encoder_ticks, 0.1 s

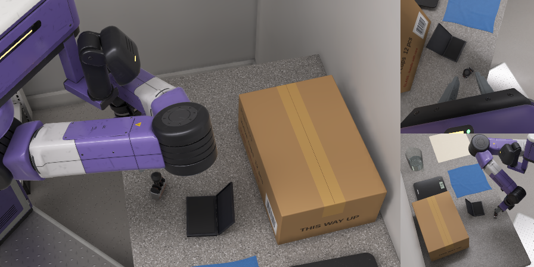R joints -24 103 -108 141 -95 89 0, 433 285 1041, 33 -10 -94, -28 -96 0, 46. Torso joints 519. Camera 1047 -293 2317, -35 45 -82, 82 57 -4
1775,3217,822,3650,962,3062,2051,46,519

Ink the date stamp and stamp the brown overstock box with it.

1785,3188,768,3642,899,3048,2046,46,519
